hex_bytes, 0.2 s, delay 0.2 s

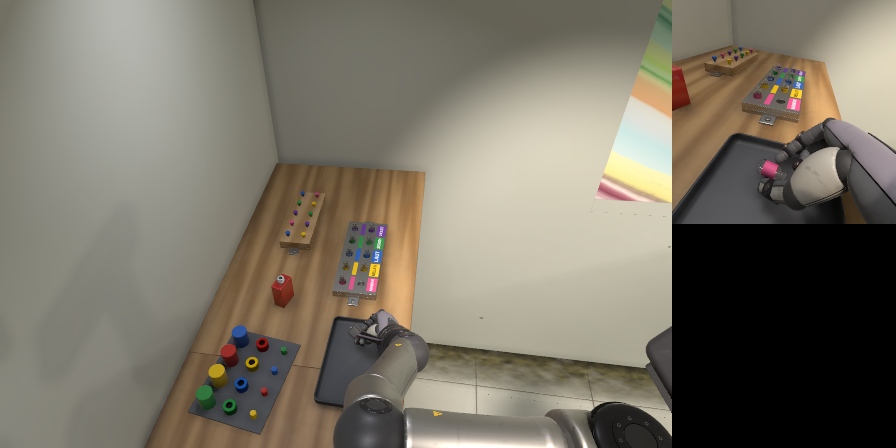R 2 873 650, -59 77 25, 38 0 92, 13, tips 13 22 105, 13 58 105, 5 37 62, -8 34 55. Base. Camera 889, -4 66 75, 100 6 0

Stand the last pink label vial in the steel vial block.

800800800800800800F9D7F782E8018017CD801800800800800800800800800800
